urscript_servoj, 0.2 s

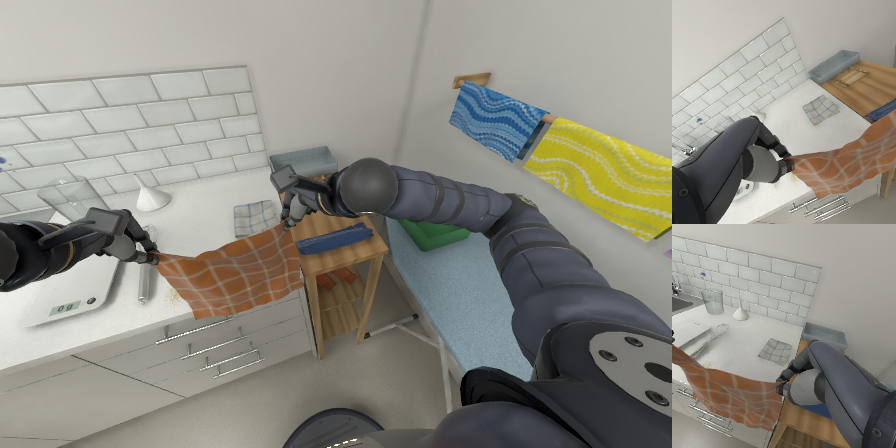R joints 66 42 -57 135 45 -84 89, 466 -46 1163, 13 47 -87, 99 -1 14, 0, tips 11 41 125, 17 50 125, 6 45 63, -10 43 56, -22 41 51. L joints 66 60 -50 137 56 -88 68, 469 188 1163, 14 -14 -98, -99 1 -14, 0, tips 15 -38 125, 17 -51 126, 6 -45 63, -10 -43 56, -22 -41 51. Torso joints 780. Base. Head -20 46. Camera 126 -28 1493, 66 -24 -72, -34 -94 0
servoj([1.1593, 0.7306, -1.0000, 2.3629, 0.7890, -1.4604, 1.5593]) # right
rq_move(255) # right
set_thumb([0.011, 0.041, 0.125]) # right
set_index([0.017, 0.050, 0.125]) # right
set_middle([0.006, 0.045, 0.063]) # right
set_ring([-0.010, 0.043, 0.056]) # right
set_little([-0.022, 0.041, 0.051]) # right
servoj([1.1565, 1.0415, -0.8677, 2.3842, 0.9728, -1.5403, 1.1868]) # left
rq_move(255) # left
set_thumb([0.015, -0.038, 0.125]) # left
set_index([0.017, -0.051, 0.126]) # left
set_middle([0.006, -0.045, 0.063]) # left
set_ring([-0.010, -0.043, 0.056]) # left
set_little([-0.022, -0.041, 0.051]) # left
set_torso([0.780])
set_base([0.000, 0.000, 0.0000])
set_head([-0.3503, 0.7975])

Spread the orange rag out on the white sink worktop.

servoj([1.1237, 0.7417, -1.0152, 2.3701, 0.7498, -1.4383, 1.5599]) # right
set_thumb([0.017, 0.066, 0.114]) # right
set_index([0.022, 0.026, 0.114]) # right
set_ring([-0.010, 0.042, 0.056]) # right
set_little([-0.021, 0.041, 0.051]) # right
servoj([1.1203, 1.0486, -0.8827, 2.3951, 0.9324, -1.5162, 1.1965]) # left
set_thumb([0.018, -0.065, 0.114]) # left
set_index([0.022, -0.027, 0.114]) # left
set_middle([0.006, -0.044, 0.063]) # left
set_little([-0.021, -0.041, 0.051]) # left
